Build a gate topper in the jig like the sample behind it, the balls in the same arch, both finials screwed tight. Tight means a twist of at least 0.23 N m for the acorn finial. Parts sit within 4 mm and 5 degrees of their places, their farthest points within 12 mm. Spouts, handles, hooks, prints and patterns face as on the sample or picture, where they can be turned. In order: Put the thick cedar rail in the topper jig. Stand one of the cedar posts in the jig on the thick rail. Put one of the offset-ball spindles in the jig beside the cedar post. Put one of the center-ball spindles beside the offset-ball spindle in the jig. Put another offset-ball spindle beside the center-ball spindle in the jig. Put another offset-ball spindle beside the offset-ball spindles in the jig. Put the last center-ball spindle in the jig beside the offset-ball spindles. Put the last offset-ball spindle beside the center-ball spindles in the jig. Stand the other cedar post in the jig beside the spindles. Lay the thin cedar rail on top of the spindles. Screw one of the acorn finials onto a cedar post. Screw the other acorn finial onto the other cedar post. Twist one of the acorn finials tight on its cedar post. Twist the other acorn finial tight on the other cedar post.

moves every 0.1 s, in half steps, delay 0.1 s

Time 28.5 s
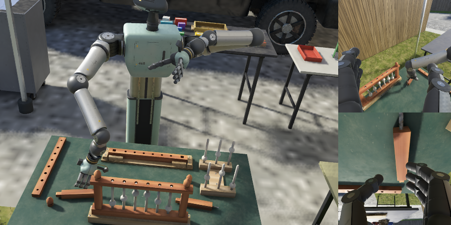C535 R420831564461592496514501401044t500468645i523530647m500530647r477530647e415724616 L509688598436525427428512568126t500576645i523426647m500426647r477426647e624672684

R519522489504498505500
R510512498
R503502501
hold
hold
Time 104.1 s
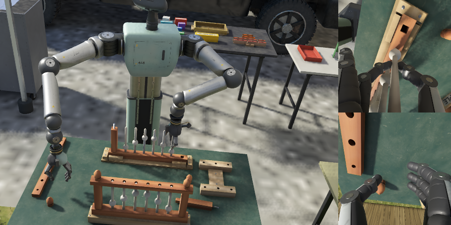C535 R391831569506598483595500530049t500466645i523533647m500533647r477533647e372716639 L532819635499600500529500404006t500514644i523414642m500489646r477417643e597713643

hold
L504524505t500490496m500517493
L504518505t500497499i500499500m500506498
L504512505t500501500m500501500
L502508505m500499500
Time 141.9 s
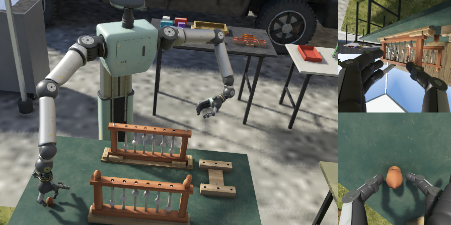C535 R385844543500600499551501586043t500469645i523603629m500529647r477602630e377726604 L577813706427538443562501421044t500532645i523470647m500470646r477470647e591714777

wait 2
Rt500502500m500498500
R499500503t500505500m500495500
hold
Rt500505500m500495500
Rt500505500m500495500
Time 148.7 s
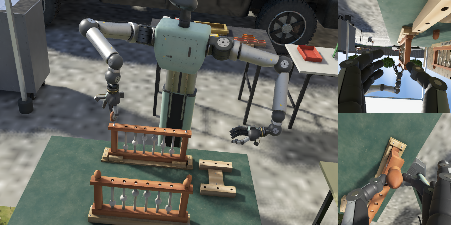C535 R448778636500600500451500587026t500477645i523586642m500520646r477580644e410684694 L619813652408538505495501400044t500532645i523470647m500470646r477470647e676714697

R499504503500442500500
R502504504500426500500
R503506503499414498500
R503506503499412498500e510488493
R503506501500412500500
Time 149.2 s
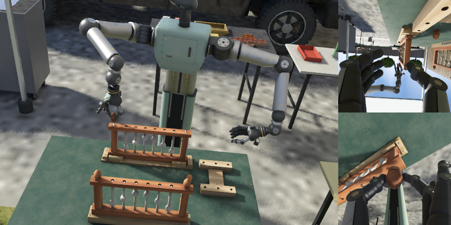C535 R449780637500600500407500537026t500477645i523586642m500520646r477580644e411682694 L619813652408538505495501400044t500532645i523470647m500470646r477470647e676714697

R503504501500410500500
R502506504499412498500
R502504504499420498500
R500504504500436500500
R501502502500458500500
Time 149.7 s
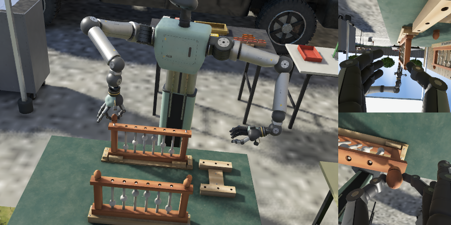C535 R450781636500600500407500464026t500477645i523586642m500520646r477580644e413680693 L619813652408538505495501400044t500532645i523470647m500470646r477470647e676714697

R499500503500478500500
hold
hold
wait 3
R497500503
R497500503500498500500
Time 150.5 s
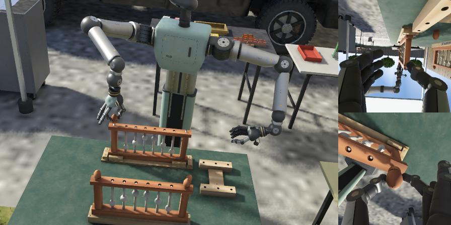C535 R450781636500600500410500455026t500477645i523586642m500520646r477580644e413680693 L619813652408538505495501400044t500532645i523470647m500470646r477470647e676714697

R497500503
hold
hold
R500504504
R500508504497500499500
R500510504e505500496
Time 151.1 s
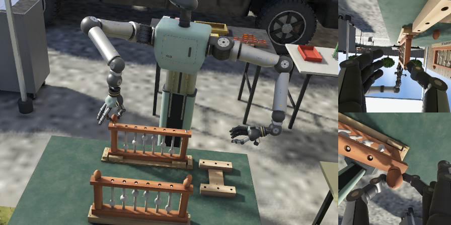C535 R450783637500600500411500455026t500477645i523586642m500520646r477580644e412680693 L619813652408538505495501400044t500532645i523470647m500470646r477470647e676714697

R499506503e507498495
R499504503
R497506503500500500500
R497506503
R499508503
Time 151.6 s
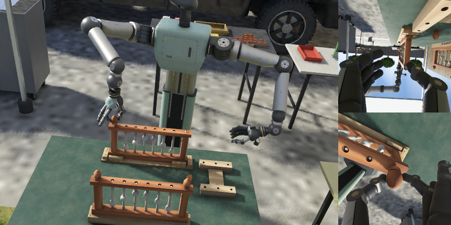C535 R450784637500600500411500455026t500477645i523586642m500520646r477580644e413680692 L619813652408538505495501400044t500532645i523470647m500470646r477470647e676714697

R498510501
R499510503
hold
hold
hold
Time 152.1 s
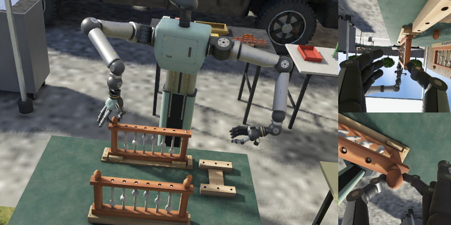C535 R450786637500600499411499455025t500477645i523586642m500520646r477580644e413681692 L619813652408538505495501400044t500532645i523470647m500470646r477470647e676714697

R497504503
Lt500506502i500490502m500494502r500490502
Lt500520504i500470502m500480504r500469502
Lt500535502i500450496m500466502r500447494
Lt500534499i500443484m500464498r500443483
Lt500527496i500457481m500475496r500464485
Lt500517496r500482489
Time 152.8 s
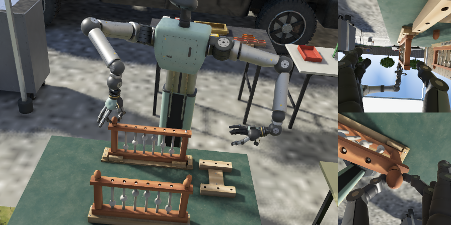C535 R450786637500600499411499455025t500477645i523586642m500520646r477580644e413681692 L619813652408538505495501400113t500564648i523413641m500434649r477413640e676714697

Lt500509497i500490492r500491493
Lt500503498r500493495
L496498500497500499500t500499499m500501500r500495496
L485500491490504493500t500496500m500505500
L472504482483508486500t500493500m500508500
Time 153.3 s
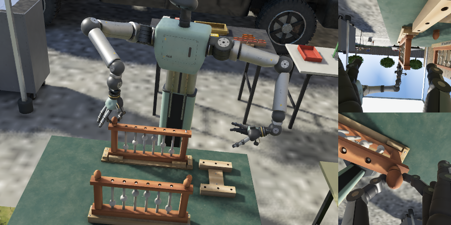C535 R450786637500600499411499455025t500477645i523586642m500520646r477580644e413681692 L619813652408539505495500400126t500574645i523398630m500427647r477398630e676714697

L454508465472514477500t500490500m500510500
L442510453463520470500t500489500m500510500r500497497
L435512448461526467500t500491500m500510500
L433514447461528465500t500493499m500511499
L430514445461530465500t500494499m500511499
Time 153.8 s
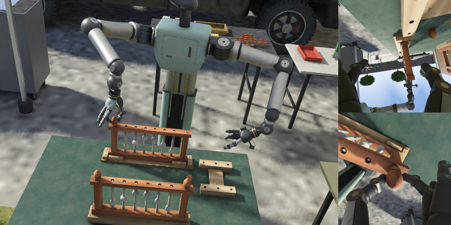C535 R450786637500600499411499455025t500477645i523586642m500520646r477580644e413681692 L606817640420560505474474407100t500560646i523398630m500443647r477401632e674715690

L430514445462532464500t500494500m500511500
L433514447467534464500t500493500m500510500
L432516445469538464500t500492500m500511500e451508408
L432516445471538465500t500491500m500511500
L431514443473540464500t500491500m500512500
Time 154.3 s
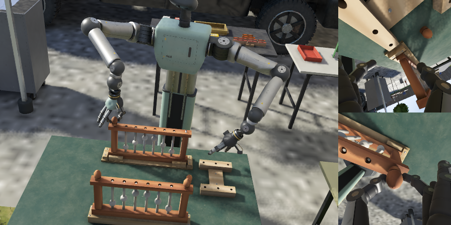C535 R450786637500600499411499455025t500477645i523586642m500520646r477580644e413681692 L588822625445584504436461433074t500552645i523398630m500459646r477401632e663717670

L428516446478542464500t500491500m500505500
L428516446479544463500t500491500m500505500
L431516447482544464500t500491500m500504500
L430516445487544464500t500491500
L434516448489544465500t500498500m500501500
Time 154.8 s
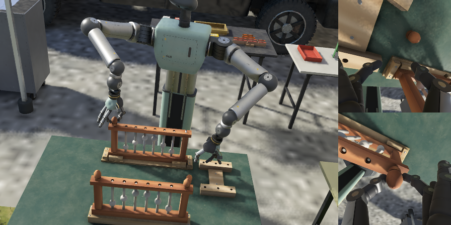C535 R450786637500600499411499455025t500477645i523586642m500520646r477580644e413681692 L571827610476597502406478473052t500539645i523398629m500469647r477401632e635718645

L435514452492544466500t500492498i500501501m500513497r500498498
L451510463495534474500t500498500i500500499m500501500r500496497
L465506476496522482500t500496500
L485504491498510490500t500497500
Rt500513495m500482494r500499500 L497500499t500497500i500498498
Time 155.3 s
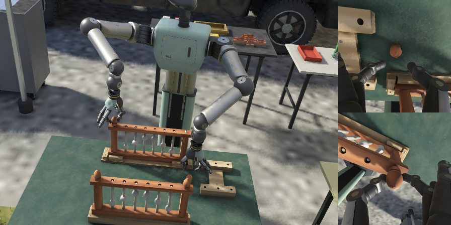C535 R450786637500600499411500454025t500477645i523586642m500520646r477580644e413681692 L558831599500600500400500504043t500534645i523401632m500473646r477399630e608717635

Li500498498
Lm500499500
Rr500498500
Li500495496
hold
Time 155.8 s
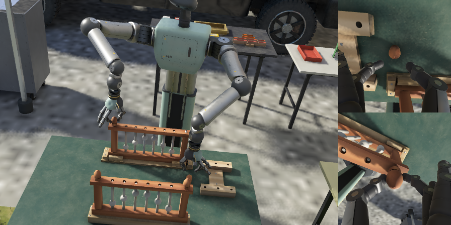C535 R450786637500600499411499455025t500478644i523586642m500521646r477577645e413681692 L558831599501600500400501504043t500531645i523402633m500471646r477397629e608717635

L502500504i500496496
Li500497497
Li500497497
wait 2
L502518499
L503536497500502500500i500496496
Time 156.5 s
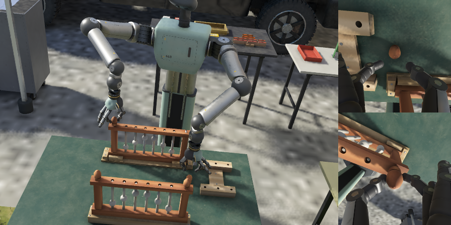C535 R450786637500600499411499455025t500478644i523586642m500521646r477577645e413681692 L558831599501600500400501504043t500531645i523400631m500471646r477397629e608718635

L501552497
L499554498
L501546502
L501532502
L501514502
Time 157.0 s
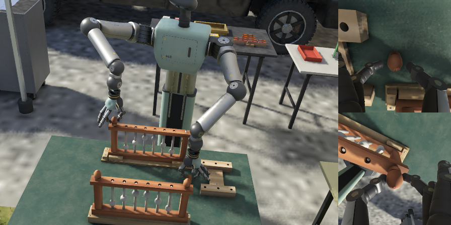C535 R450786637500600499411499455025t500478644i523586642m500521646r477577645e413681692 L558844598501600501400501505043t500531645i523400631m500471646r477397629e603726636

hold
hold
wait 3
L500498500
hold
L501498502
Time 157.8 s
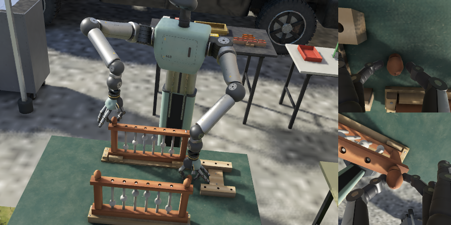C535 R450786637500600499411499455025t500478644i523586642m500521646r477577645e413681692 L558845598501600500400501505043t500531645i523400631m500471646r477397629e603727636

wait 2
Lt500497500i500498498m500503500
L501500502t500495500m500505500
Lt500495500
Lt500495500i500497497m500505500
Lt500495500m500505500
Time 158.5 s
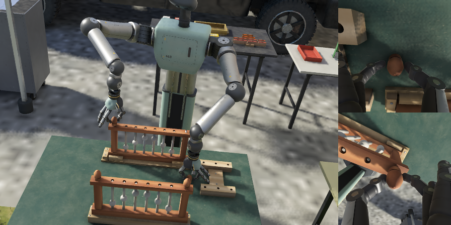C535 R450786637500600499411499455025t500478644i523586642m500521646r477577645e413681692 L558846598501600500400501505033t500526645i523401632m500476646r477397629e603727636

Lt500495500m500505500
Lt500495500m500505500
Lt500498499m500504499
Lt500493498i500499499m500512496r500504503
L501496502t500489496i500502502m500519493r500506505
L501478502t500488496i500505504m500519493r500506505
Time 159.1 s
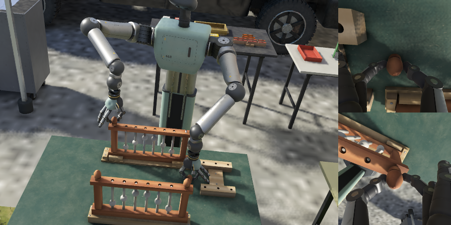C535 R450786637500600499411499455025t500478644i523586642m500521646r477577645e413681692 L558846598501600500400501505026t500523645i523402633m500479646r477400631e603727636

L501454502t500486496i500506504m500519493r500506505
L499422503i500506504r500506505e516450493
L501398502500498500500i500506504r500507505e521434493
L499386503500492500500i500507504r500507504
L501390506500486500500
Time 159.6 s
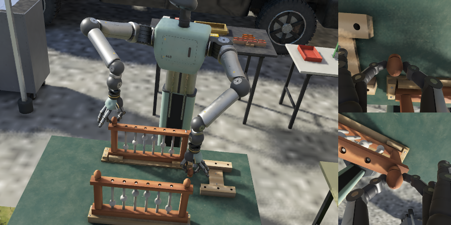C535 R450786637500600499411499455025t500478644i523586642m500521646r477577645e413681692 L558827598501600500400501504025t500523645i523411639m500480646r477409639e610713635

L497384508500478500500i500505503r500506503
L497386512502466499500i500505503r500507504
L495390518502446499500e511438506
L494396522502430499500r500506503e501422508
L494414527502420499500e496420511
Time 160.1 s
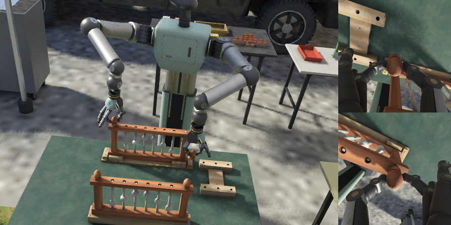C535 R450786637500600499411499455025t500478644i523586642m500521646r477577645e413681692 L557797601501600500405501469025t500523645i523418644m500480646r477418644e616695637

L492432527500412500500e502448510
L492450527500410500500e501464508
L492464527501408502500e501474506
L492476527500408500500e498478505
L492484527500410500500e497484503
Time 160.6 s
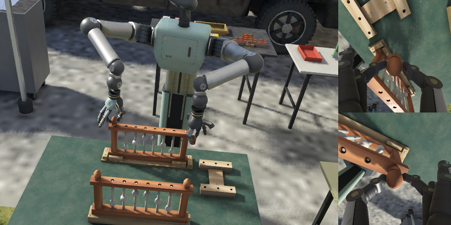C535 R450786637500600499411499455025t500478644i523586642m500521646r477577645e413681692 L555783608501600500458500409025t500523645i523419644m500480646r477421645e617684639

L492488527500410500500e497486503
L493492529503408501500e497486503
L493494529503408501500
L494496527500410500500e504506498
L494496527500408500500e498494501
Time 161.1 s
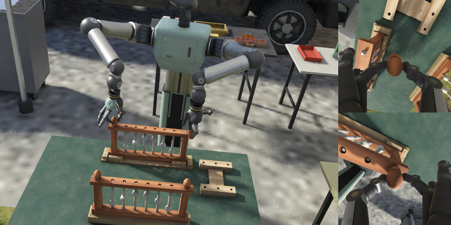C535 R450786637500600499411499455025t500478644i523586642m500521646r477577645e413681692 L553780615501600500540500408025t500523645i523419644m500480646r477421645e618682640

L494494527500408500500e496492502
L495494528500410500500e497504499
L493496529500408500500e496492502
L492496527500410500500e494488501
L492494527500408500500e497500499
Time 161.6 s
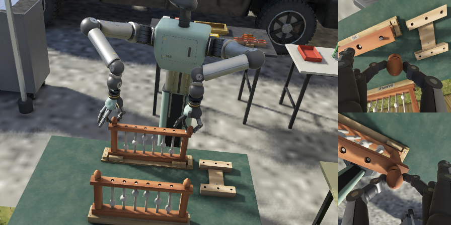C535 R450786637500600499411499455025t500478644i523586642m500521646r477577645e413681692 L552779622501600500595499469025t500523645i523419644m500480646r477421645e617680641

L493496529501410502500e499508498
L495496528500410500500e496492502
L494494527500410500500e492488501
L494494527500408500500e497498499
L494496527501410502500e498510496
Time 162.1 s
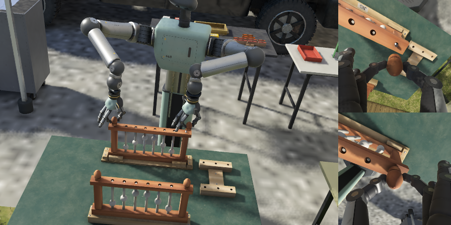C535 R450786637500600499411499455025t500478644i523586642m500521646r477577645e413681692 L550778629501600500586499551025t500523645i523419644m500480646r477421645e617679641

L494500527500418500500e498512495
L497514519500440500500e495518493
L499528512500468500500e494522492
L500520504500488500500
Rt500512496m500481493
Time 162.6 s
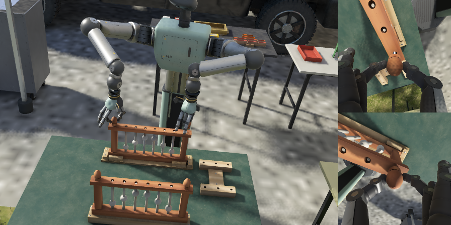C535 R450786637500600499411499455025t500478644i523586642m500521646r477577645e413681692 L549782634501600500548499588025t500523645i523419644m500480646r477421645e616683640

hold
hold
L499504503
L498508501501500502500
L498508501
L501506502
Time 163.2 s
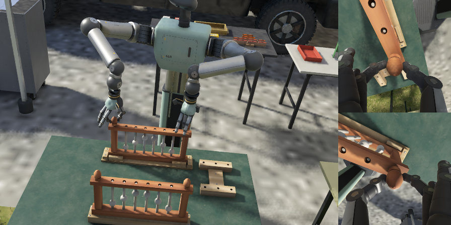C535 R450786637500600499411499455025t500477644i523586642m500520646r477577645e413681692 L549783633500600500547500588025t500523645i523419644m500480646r477421645e616684639

L501506502
L501506502
L501506502
L501508502
L501508502
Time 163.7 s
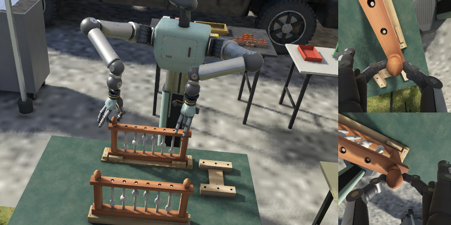C535 R450786637500600499411499455025t500477644i523586642m500520646r477577645e413681692 L549785633500600500547500588025t500523645i523419644m500480646r477421645e616685639

L501508502
hold
hold
R500504504500528500500 L501502502500526500500
R500504504500560500500 L501502502500558500500
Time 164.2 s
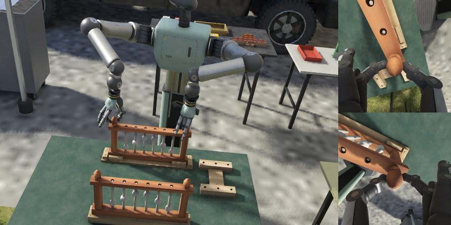C535 R450786637500600499410499456025t500477644i523586642m500520646r477577645e413681692 L549787633500600500549500587025t500523645i523419644m500480646r477421645e616686639

R498504505502590499500t500511497m500482494 L501502502500590500500t500488496m500517494r500501500e492484501
R499504503502610499500m500483494 L501502502498610501500
R499504503500620500500 L501502502498620501500t500489496
R500504504500620500500e495520498 L499502503500620500500e487486501
R501504506500622500500t500511497 L499502503499622498500m500516494
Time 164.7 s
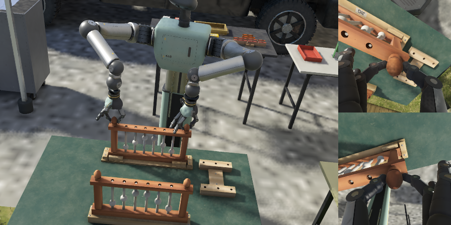C535 R450786637500600499410500544025t500477644i523586642m500520646r477577645e410686693 L549787634500600500599500515025t500523645i523419644m500480646r477422645e614682639

R500504504502622499500 L499502503500622500500e486482502
R502504504502622499500 L501502502500622500500
R502504504503624501500e498514496 L501502502498624501500
R502504504501622502500e506498493 L502502504498622501500e487482506
R502504504501622502500 L501502502500622500500
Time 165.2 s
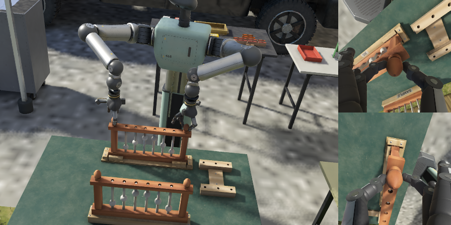C535 R450786637500600500501500600025t500477645i523586642m500520646r477577645e410689693 L548787634500600500557500418025t500522644i523419644m500479646r477422645e612676641

R502504504500624500500e502510495 L501502502500622500500
R499504503500624500500m500484495e503498497 L501502502500622500500
R499504503502622499500e505494496 L501502502500624500500
R501504502502622499500 L503502501500624500500e497500499
R501504502500624500500e504504494 L503502501498622501500
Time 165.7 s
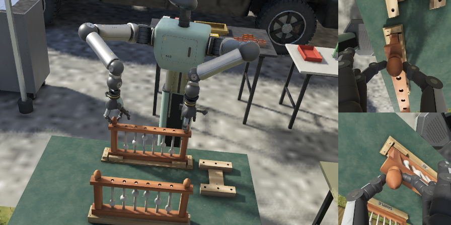C535 R450786637500600500591500542026t500477645i523586642m500520646r477577645e410689692 L549787634500600500449501414025t500522644i523419644m500479646r477422645e610673642

R501504502500622500500e505500496 L501502502498620501500e497502499
R501504502500620500500 L501502502499622498500e500510496
R499504503502620499500e504506494 L501502502500622500500
R499504503502624499500e504500494 L501502502500622500500e499502498
R499504503500624500500 L501502502498622501500e501506497
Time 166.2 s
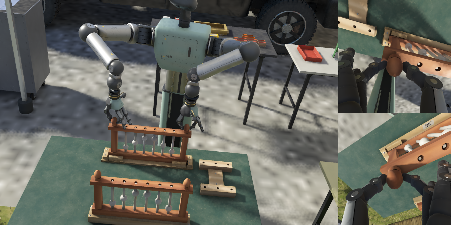C535 R450786636500600500578500437026t500477645i523586642m500520646r477577645e410689692 L549787633500600500400500507025t500522644i523419644m500479646r477422645e610673642

R499504503500622500500e501506497 L501502502500622500500
R500504504500622500500e505498496 L501502502500622500500
R499504503500622500500 L501502502500620500500
R499504503500618500500e500514496 L501502502500618500500
R499504503502588499500 L500502500500594500500
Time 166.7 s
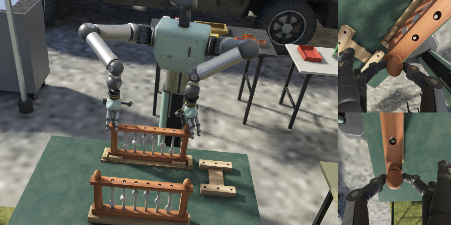C535 R450786636500600499478499402026t500477645i523586642m500520646r477577645e409690693 L549787633500600500462500593025t500522644i523419644m500479646r477422645e608669643

R500504504500554500500 L500502500500564500500
R500504504500524500500 L501502502500532500500
L501502502
R501504502
hold
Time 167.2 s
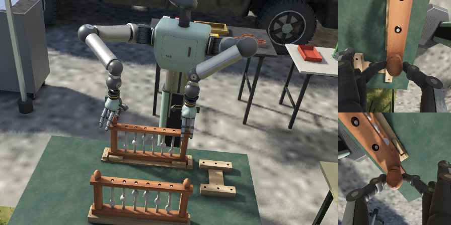C535 R450786637500600499446500416026t500477645i523586642m500520646r477577645e409691693 L549787633501600500502500600025t500522644i523419644m500479646r477422645e607668643

Rt500508498m500488497 Lt500492498m500512497
R499500503501498502500t500503499m500496499 L501500502500496500500t500497499m500504499
R499498503501496502500t500499500m500501500 L501498502500494500500t500501500m500499500
R501498502500494500500 L500498500500494500500
R502498504500488500500t500499500 L500498500498488501500t500501500
R502498504500460500500t500499500m500501500 L501498502498458501500t500501500m500499500
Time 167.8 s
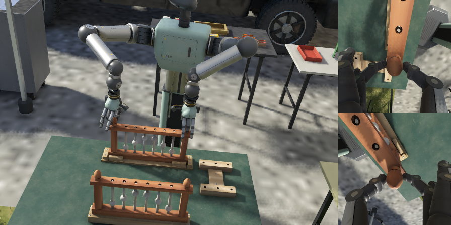C535 R450786636500600500449500414029t500476645i523586642m500522646r477577645e409691693 L549787633501600500498500600029t500524645i523419644m500478646r477422645e607668643

R502498504500426500500t500497500i500503498m500503500r500505498e507490495 L502498504500426500500t500503500m500497500
R503498501500400500500t500496500m500504500 L503498503500400500500t500503500
R503498501500388500500t500497500m500503500e507480497 L503500501501388502500
R501498502500380500500t500499500i500508495r500511494 L503500501501380502500i500490494r500489494e510520493
R503496501500380500500i500509493r500513492 L503498501500380500500t500501500i500484490m500499500r500483491
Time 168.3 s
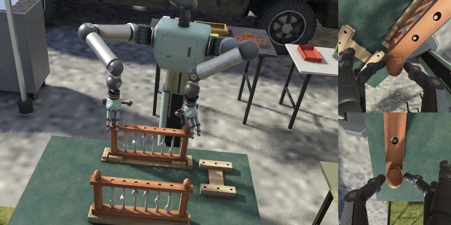C535 R449786637500600500527500404036t500472645i523589640m500526647r477582643e410686692 L549787633500600500426500567035t500527645i523419644m500475646r477422645e610673642

R503498503500382500500i500509493r500513492 L501498502500382500500i500484489
R502500504500380500500i500508494r500510493e509484496 L501500502500382500500r500488492
R501500502500380500500i500506495r500508494 L501500502500380500500i500496496r500491493
R501498502500382500500r500506495 L502498504500380500500i500496496r500493494e505514496
R501498502500382500500e503500497 L502498504500380500500r500495496
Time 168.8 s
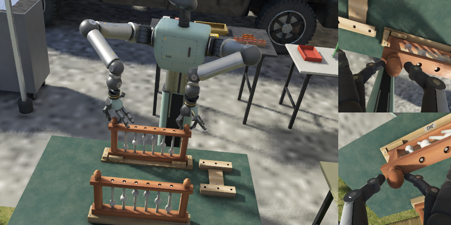C535 R450786637500600500599500483037t500472645i523601631m500526647r477599632e412682692 L549787633500600500407500462036t500528645i523405635m500474646r477401632e613678640

R501498502500380500500i500502498r500503498 L501498502500382500500
R501500502500380500500e500506496 L501500502500380500500
R503498501500380500500 L501500502500380500500
R501498502500382500500i500503497 L501500502500382500500
R501498502500380500500e501504497 L501500502501380502500e505518498
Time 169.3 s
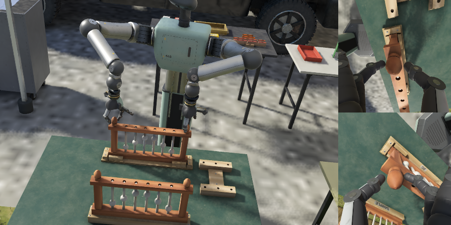C535 R450786637500600500558500581037t500472645i523600631m500526647r477603629e413682692 L548787633501600500494500400036t500528645i523405635m500474646r477397629e615684639

R502498504500382500500 L502498504501382502500
R502498504500382500500 L503498503500382500500
R501496502499378498500e501506497 L503498501500380500500e500512496
R501498502500380500500 L501500502500380500500e491492500
R501500502500378500500e503504497 L499498503500378500500e493492499
